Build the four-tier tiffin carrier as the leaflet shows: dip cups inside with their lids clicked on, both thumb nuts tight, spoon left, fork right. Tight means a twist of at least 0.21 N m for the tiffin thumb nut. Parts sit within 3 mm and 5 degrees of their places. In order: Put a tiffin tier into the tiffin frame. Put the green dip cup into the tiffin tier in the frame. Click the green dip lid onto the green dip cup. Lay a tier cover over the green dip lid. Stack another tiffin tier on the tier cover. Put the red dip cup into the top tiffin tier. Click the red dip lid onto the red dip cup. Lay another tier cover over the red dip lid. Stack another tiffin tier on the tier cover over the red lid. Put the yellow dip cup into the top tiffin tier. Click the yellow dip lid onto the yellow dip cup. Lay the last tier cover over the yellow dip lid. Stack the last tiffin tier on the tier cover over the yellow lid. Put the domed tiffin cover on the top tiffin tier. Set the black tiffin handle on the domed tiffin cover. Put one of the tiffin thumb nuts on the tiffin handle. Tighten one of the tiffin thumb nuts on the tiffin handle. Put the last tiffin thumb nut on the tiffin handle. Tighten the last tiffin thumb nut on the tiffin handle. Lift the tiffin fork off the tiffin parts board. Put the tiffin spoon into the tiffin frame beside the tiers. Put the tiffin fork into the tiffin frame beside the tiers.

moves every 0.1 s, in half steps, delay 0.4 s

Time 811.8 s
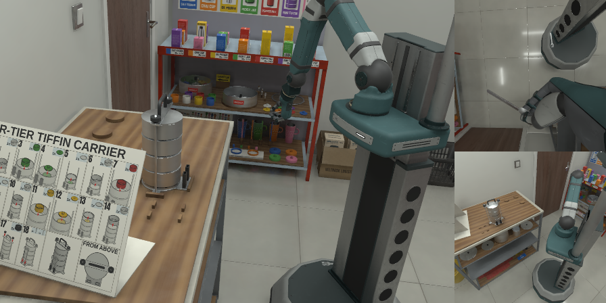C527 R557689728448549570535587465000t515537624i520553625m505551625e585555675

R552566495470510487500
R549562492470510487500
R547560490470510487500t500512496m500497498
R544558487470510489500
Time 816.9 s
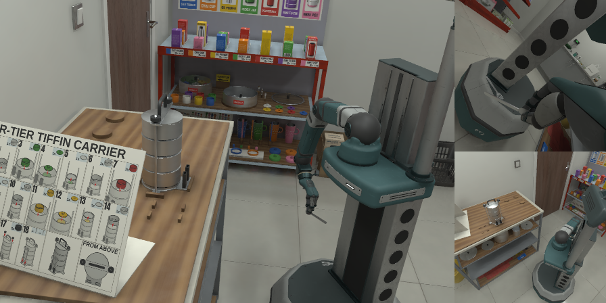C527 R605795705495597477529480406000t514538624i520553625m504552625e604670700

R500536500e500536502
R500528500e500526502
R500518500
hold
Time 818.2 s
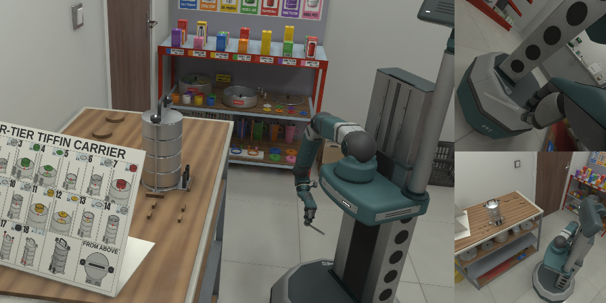C527 R606809703495597477528479406000t514538624i520553625m504552625e604685701

R521512439492506498500
R518516447494506499500
R513516458496504499500
R511516468498504500500
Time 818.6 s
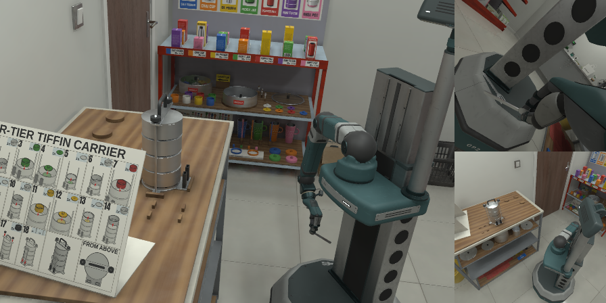C527 R611812691494595471525473407000t515538624i520552625m504552626e607686701

R510516472
R510516473500502500500
R507516475500502500500
R507514475500504500500
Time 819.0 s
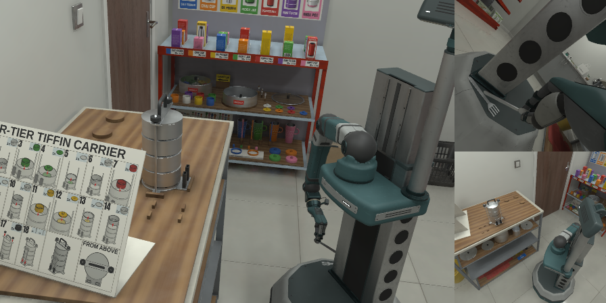C527 R614814679494594467522469407000t515538624i520552625m504552626e610688701

R506510483
hold
hold
hold
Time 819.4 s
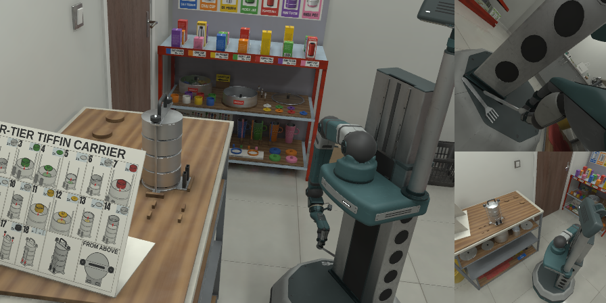C527 R616818674493594467520469407000t515538624i520552625m504552626e612690701

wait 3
R500508500
R500516500
R500520500
R500518500
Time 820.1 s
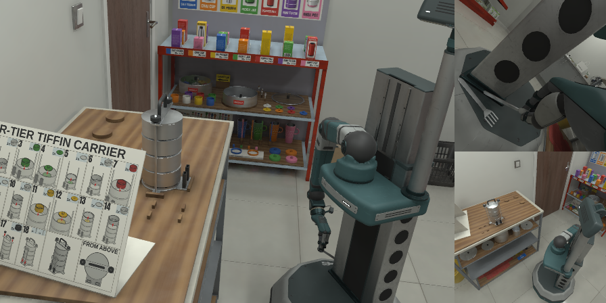C527 R617819672493594467518469407000t515538624i520552625m504552626e613691701

hold
R500504500
hold
hold
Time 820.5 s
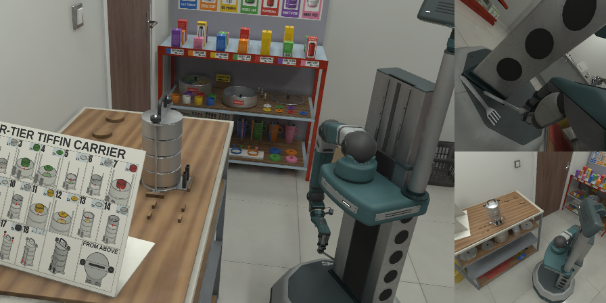C527 R617822672492594467518469407000t515538624i520552625m504552626e613694700

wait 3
R500502500
R500504500
R500504500
hold
Rt501511496m500495497
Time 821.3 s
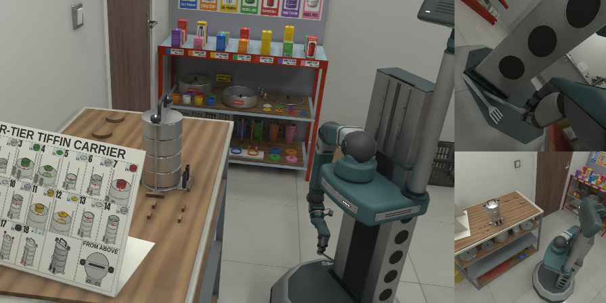C527 R617823672492594467518469407000t515538624i520552625m504552626e613695700

hold
hold
hold
hold
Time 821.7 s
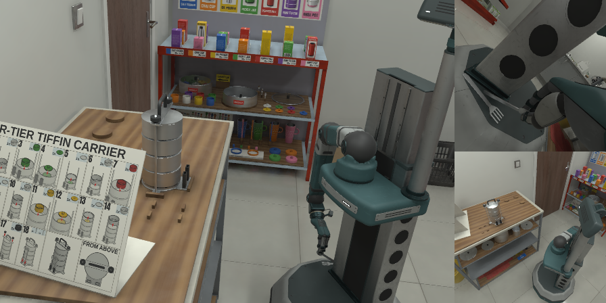C527 R617824672492594467518469407000t515538624i520552625m504552626e613696699

R499500506
R499500512
R499500514
R499500514
R499500512
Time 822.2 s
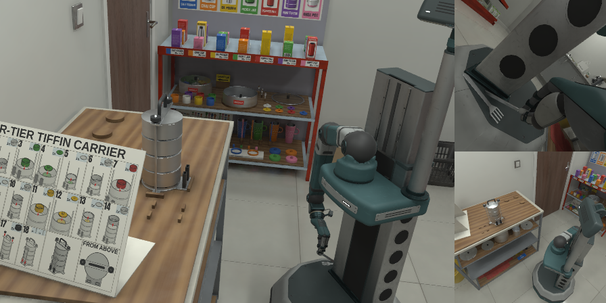C527 R617824672493594467518469407000t515537624i520552625m504552625e613696699

R499500512
R499500512i500492497m501497499
R497500512
R497500514
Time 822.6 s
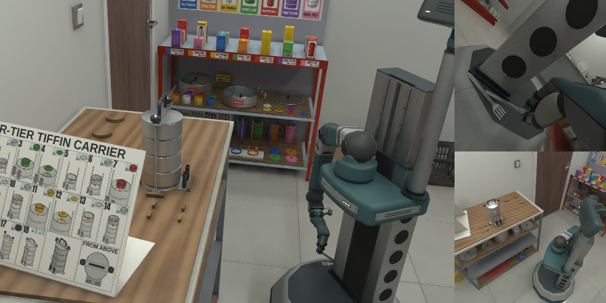C527 R617824675493594467518469407000t515537624i520552625m504551625e613696699

R499500514
hold
hold
hold
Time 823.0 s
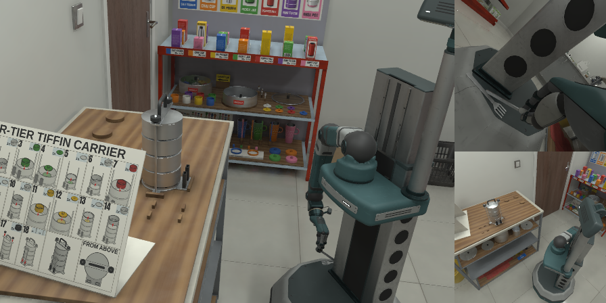C527 R617824677493594467519469407000t515537624i521552625m504552625e613697699

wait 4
R497500493500498500500
R494500489500496500500
R493500494
R493500505500496500500m500495498
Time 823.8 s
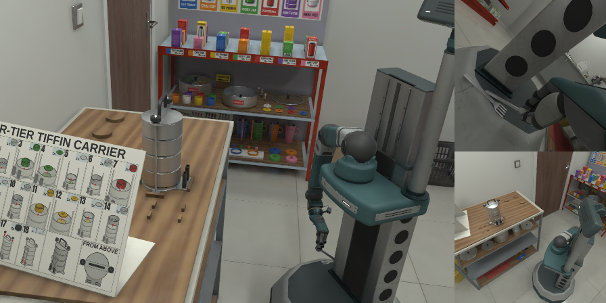C527 R617824679493594467518469407000t515537624i521552625m504552625e613697699

R495500513
R497500516
R499500516
R499500516
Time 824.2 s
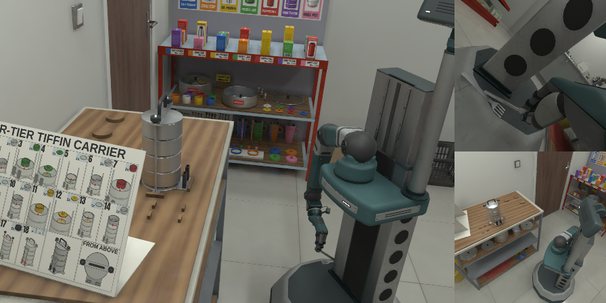C527 R616824678493594467521469407000t515537624i521552625m504552626e612697699

R499500516
R499500516
R497500516
R497500516
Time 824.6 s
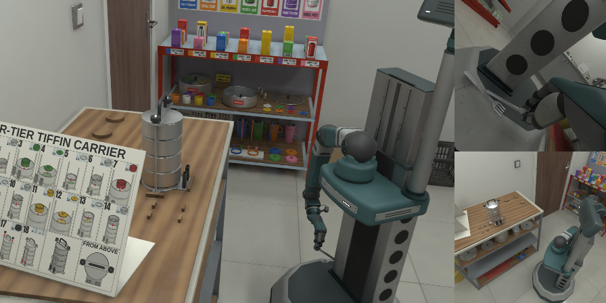C527 R615824680493594466521468407000t515537624i521552625m504551625e611698698

R499500516
R499500516
hold
hold
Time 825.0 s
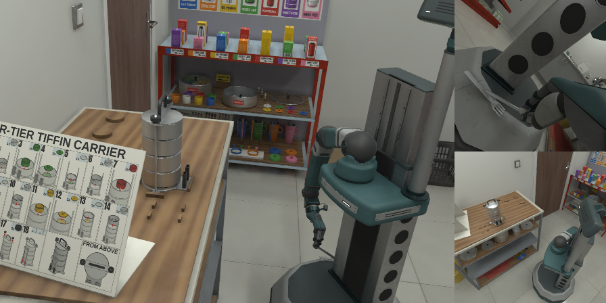C527 R615824684493594466521468407000t515537624i521552625m504551625e611699698

hold
hold
hold
hold
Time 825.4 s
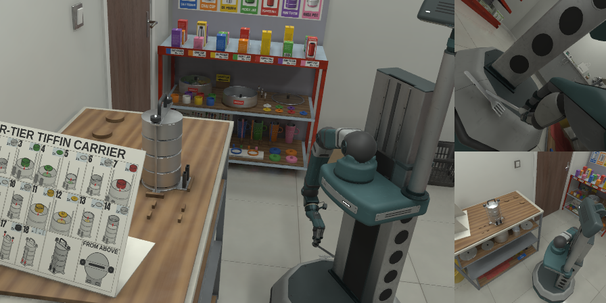C527 R614824686493594467521469407000t515537624i521552625m504551626e611700698

hold
R498500508
R499500516
R498500520
R498498520
R498500520
R498500520
R498500520
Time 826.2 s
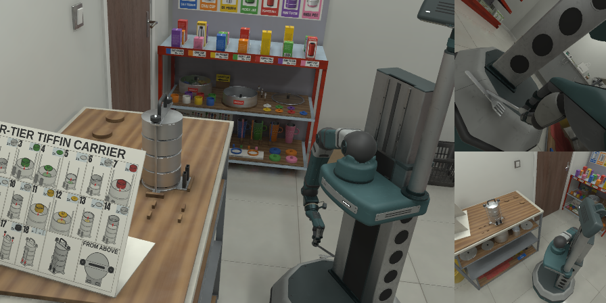C527 R614824688493594467521469407000t515537624i521552625m504551625e611701697

R498500520
R496500518
R496500518
R498500518
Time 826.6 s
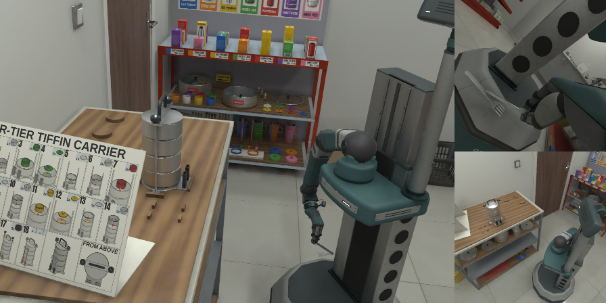C527 R614824692493594466521468407000t515537624i521552625m504551625e611704696

R498500520
R498500520
R498500518
R498500518
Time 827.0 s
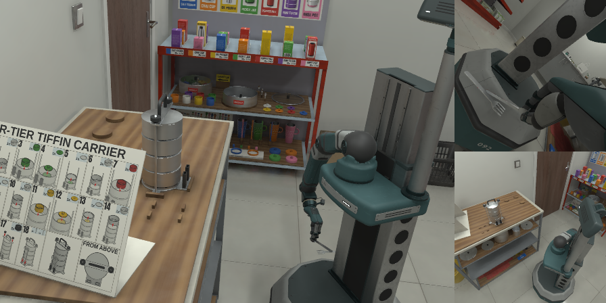C527 R613824696494594466521468408000t515537624i521552625m504551625e611706695

R498500518
R498500510500500500500
hold
R500500500
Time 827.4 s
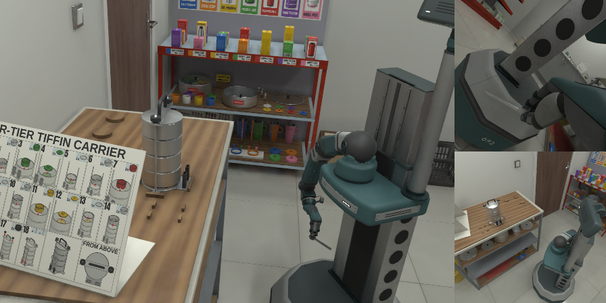C527 R613824700494594466521468408000t515537624i521552625m504551626e611710693

hold
hold
hold
hold
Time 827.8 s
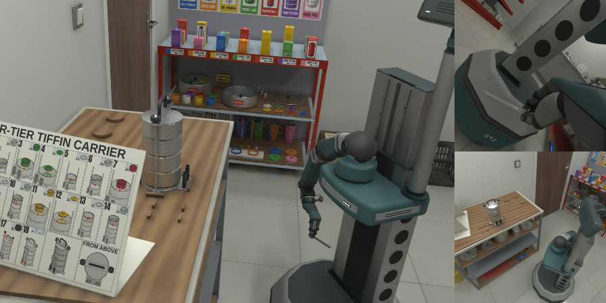C527 R613824702494594467521469408000t515537624i521552625m504551626e611712693

R495476505504498501500
R489450512508498502500
R483430523514496501500
R477428530518494502500
R470430536522492503500
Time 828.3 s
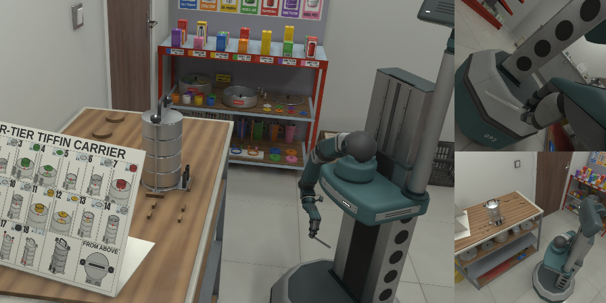C527 R613824702494594467521469407000t515537624i521552625m504551626e611712693

R465434540526490504500
R461438541528490504500
R458444542527490506500
R458448544527490506500
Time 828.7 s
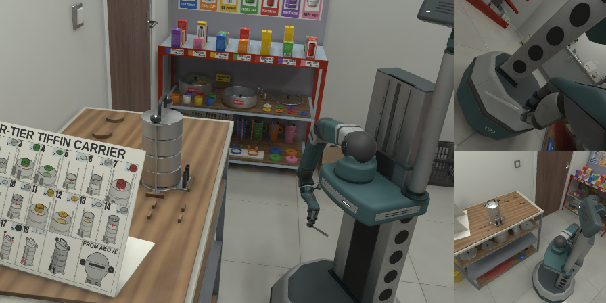C527 R608808709493598479526482405000t515537624i521552625m504551626e607686701

R458450544525490505500
R461456541523492505500
R469466532520494504500
R482480519511496504500
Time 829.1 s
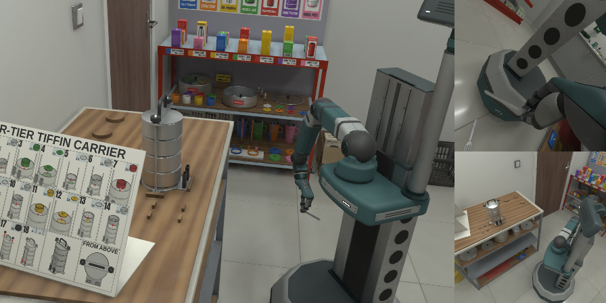C527 R600798717491600496533500405000t515537624i521552625m504551626e602671701

R494492507
hold
hold
R500500500
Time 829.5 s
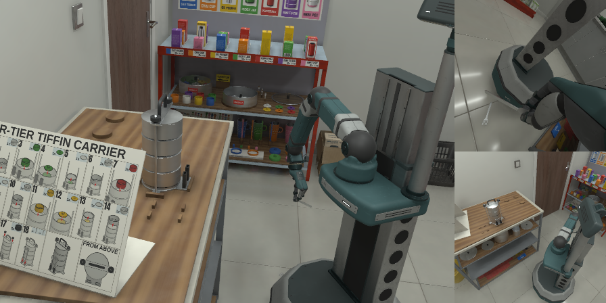C527 R592790725487599511537515408000t515537624i521552625m504551626e597658699

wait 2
R500498500
R500490500
R500480500e500480500
R500470500e500470500
R500464500500500500500e500462500
R500456498e500456500
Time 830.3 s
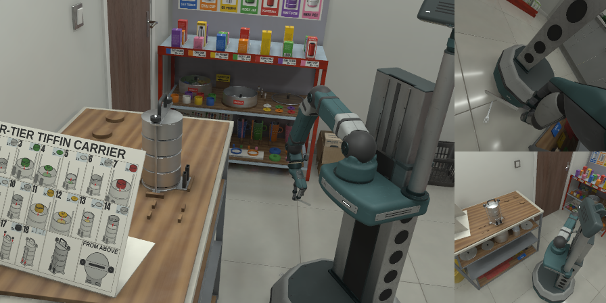C527 R592789725487598512538516409000t515537624i521552625m504551626e597657699

R500446500e500446498
R500444500e500446498
R500452500e500452498
R500456500e500456500
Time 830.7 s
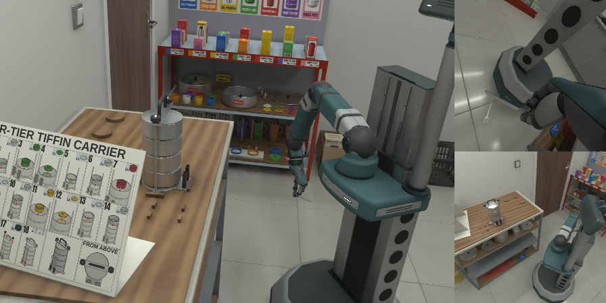C527 R592784725487598512538516409000t515537624i521552625m504551626e597652699

R500458500e500456500
R498452500e500452500
R498452500e500450500
R500452500e500450500
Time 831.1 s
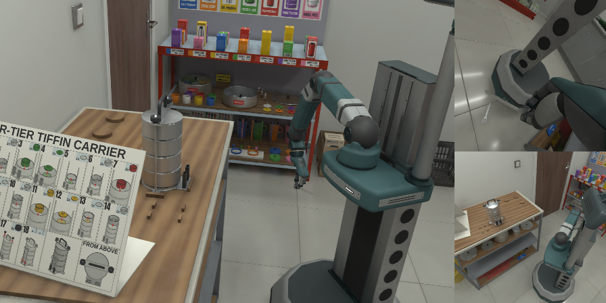C527 R592772725487598512538516409000t515537624i521552625m504551626e597639699

R500452500e500452500
R500452500e500452500
R500452500e500452500
R500454500e500452500
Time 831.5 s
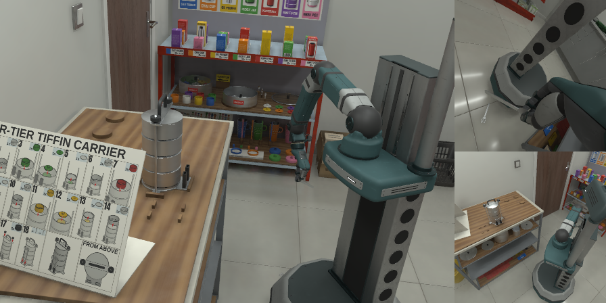C527 R592762725487598512538516409000t515537624i521552625m504551626e597629699

R500452500e500450500
R500452500e500452500
R500452500e500450500
R500454498e500452500
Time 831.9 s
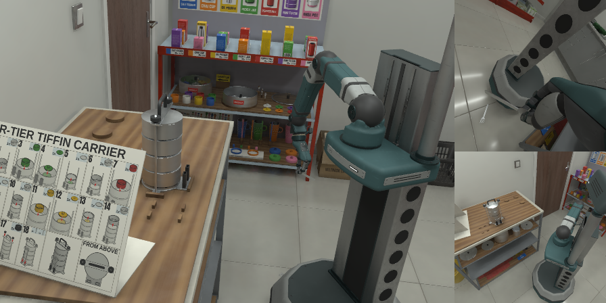C527 R592753725487598512538516409000t515537624i521552625m504551626e597621699

R500452500e500450500
R500452500e500452500
R500452500e500452500
R500456500e500454500
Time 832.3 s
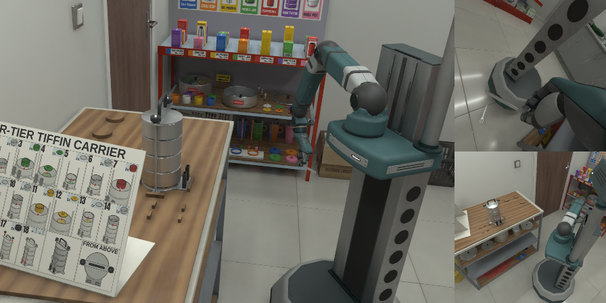C527 R592743725487598512538516409000t515537624i521552625m504551626e597612699

R500462500e500460502
R500470500e498468500
R500480500e500478500
hold
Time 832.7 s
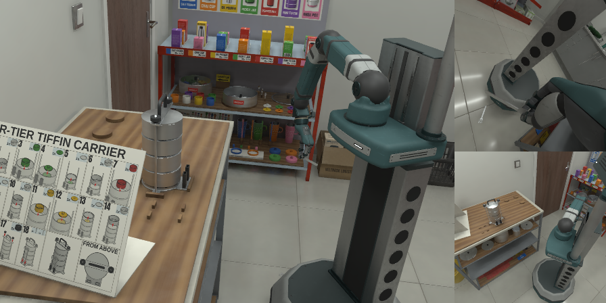C527 R592734725487598512538516409000t515537624i521552625m504551626e597602699

hold
hold
hold
R494480509505492505500
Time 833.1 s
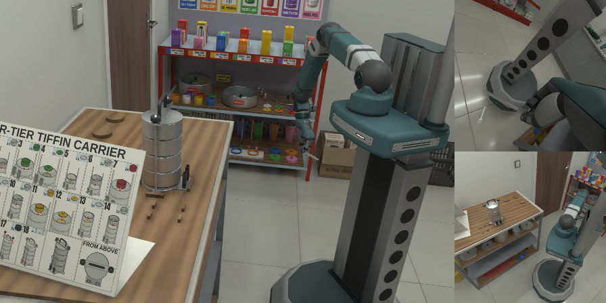C527 R592727725487598512538516409000t515537624i521552625m504551626e597595699

R490462518510484510500
R487446522513476515500
R487442522513472515500
R487438522515470516500
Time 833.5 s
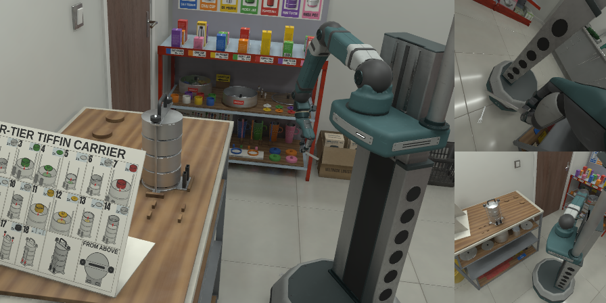C527 R592727725486598512538516409000t515537624i521552625m504551626e597595699

R488438520515470516500
R486436516516470514500
R485436511516470512500
R482440508516470512500
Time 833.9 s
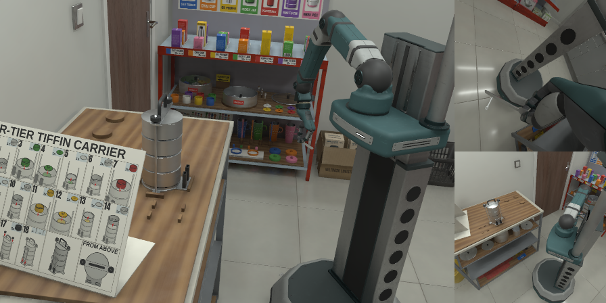C527 R589716730474595517551529419000t515537624i521552625m504551626e597584697

R479442504514468509500m500495497
R473444500514468509500
R470446498514468509500
R467448493513468507500
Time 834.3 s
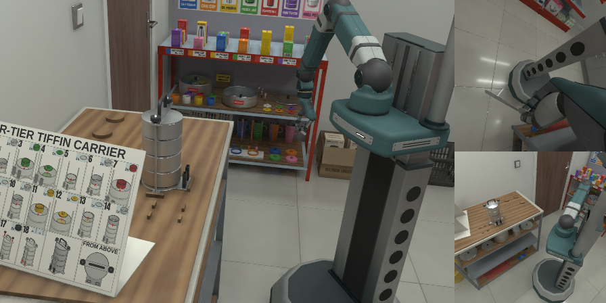C527 R585703733460589521563543435000t515537624i521552625m504551626e598571692

R464452488513466507500
R460454487513466507500
R460456485513466507500
R459456481513468505500
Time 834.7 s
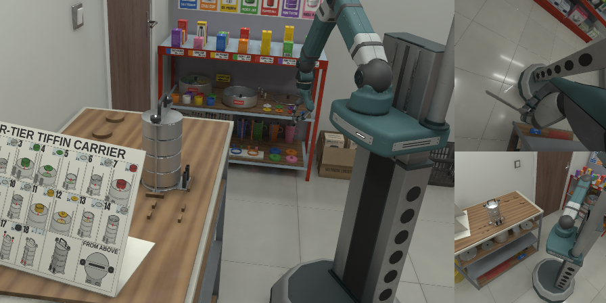C527 R579691733450584520572553456000t515537624i521552625m504551625e598560685

R458458479513468505500
R454460476513466505500
R454462476511466504500
R453464473511466504500
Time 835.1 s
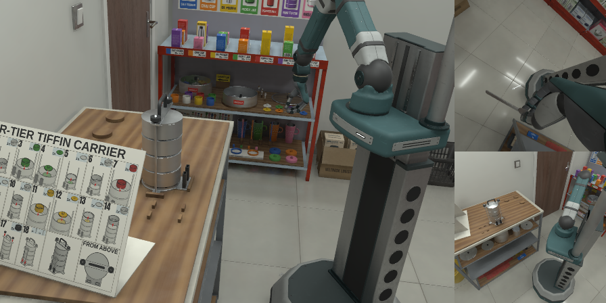C527 R570681729441580513578560483000t515537624i521552625m504551625e596550675

R453466470513466505500
R452466467513466505500
R452468467514466503500
R452470465512466503500
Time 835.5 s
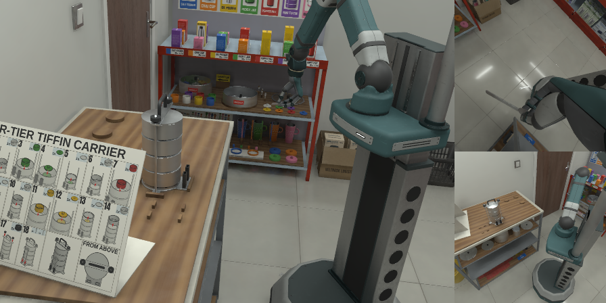C527 R560673724437577505577563507000t515537624i521552625m504551625e594544667

R451472463512466503500
R451472461514466503500
R452476457514466503500
R452476457514466503500
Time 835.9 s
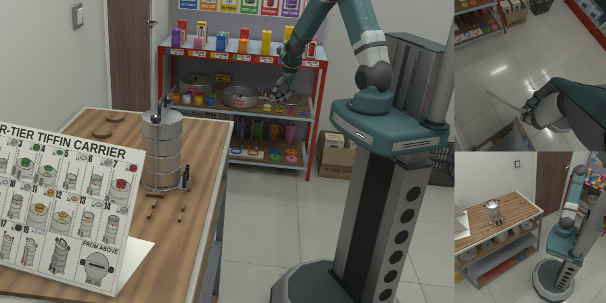C527 R552667718434575498572563529000t515537624i521552625m504551625e593540662

R452478455512466503500
R455478453512468503500
R455480452514466503500
R453480451514466503500
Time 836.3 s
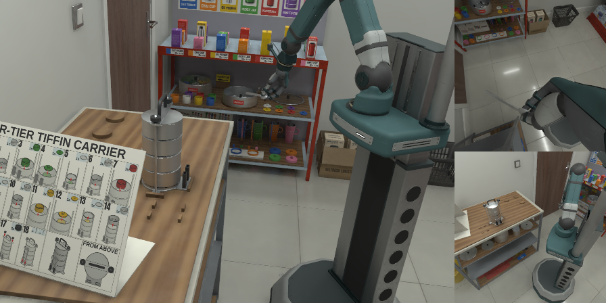C527 R542661709435575489561561551000t515537624i521552625m504551625e593536654

R454482449514466503500
R456484450513468505500
R458486448513468505500
R458486446514466503500
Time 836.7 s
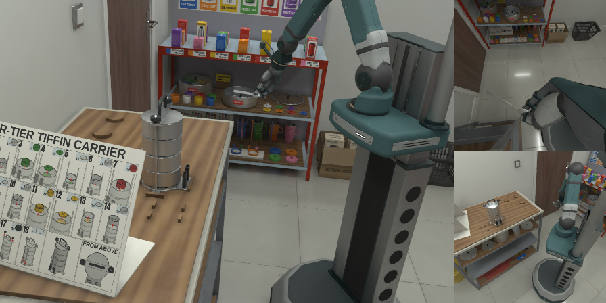C527 R534657700437575480545556570000t515537624i521552625m504551625e592534648

R460488446514466503500t500511497m501496498
R461490445515466505500
R461490445515468505500
R461490443513468505500
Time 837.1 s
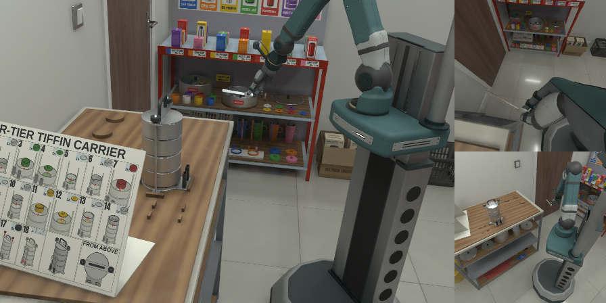C527 R525654690441576473526549583000t515537624i521552625m504551625e592532642

R463488443516468503500
R463488443515466505500
R465490443515468505500
R466490441515468505500
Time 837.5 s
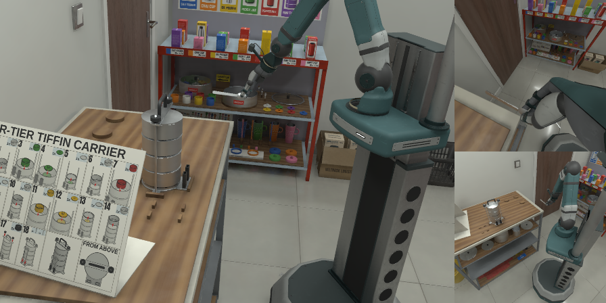C527 R518652679446578468504540592000t515537624i521552625m504551625e591531638

R466492441515468505500
R466494441517468506500
R467498442517468506500
R467500442517468508500
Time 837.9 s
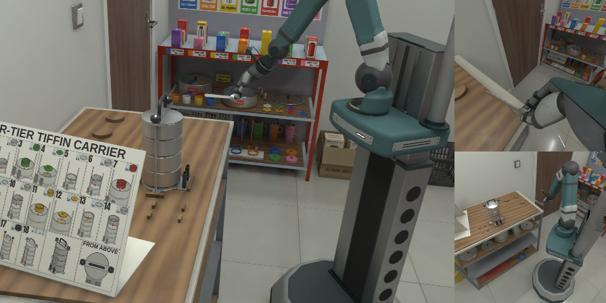C527 R510650666452580465478528594000t515537624i521552625m504551625e590530633

R467502442517470508500
R467504442517470508500
R469506442517470508500
R471508443519470508500
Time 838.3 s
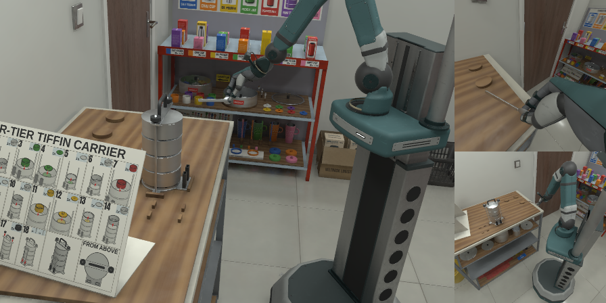C527 R505649657456583465459516590000t515537624i521552625m504551625e589530631

R471508443519470508500
R473510443518470510500
R475512444520472510500
R477514444520472510500
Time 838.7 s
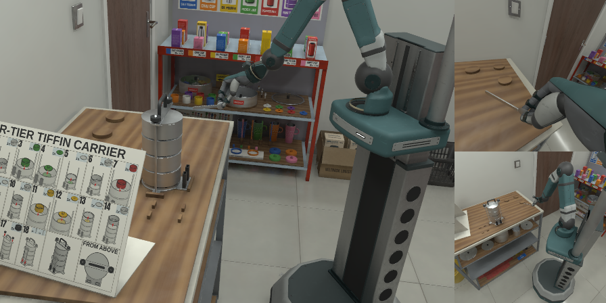C527 R498650644460585467437501578000t515537624i521552625m504551625e584532628

R477512444520472510500
R479512446520472512500
R480512449522474513500
R484512452522474513500
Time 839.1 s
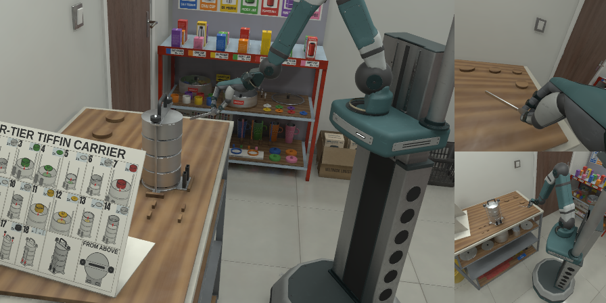C527 R494652635461587471425488565000t515537624i521552625m504551625e579534626

R484512452522476513500
R485510456523476515500
R486508460523478515500
R485504464525480516500
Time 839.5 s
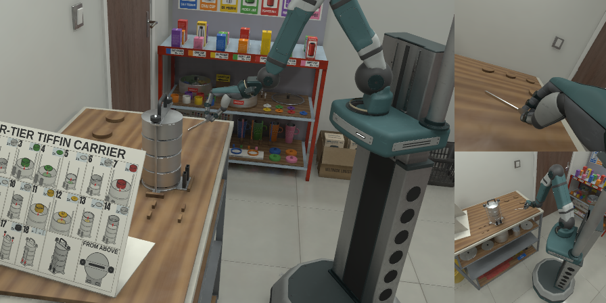C527 R489655625459588477416472546000t515537624i521552625m504551625e573537623

R486500470525480516500
R487496477527482518500t501512496
R487490483527484518500
R488486489523488515500
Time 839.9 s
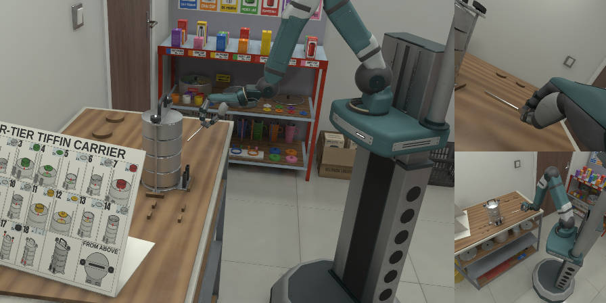C527 R486657617453587485413457526000t515537624i521552625m504551625e567541620

R491486496520492512500
R496490499510496508500
hold
hold
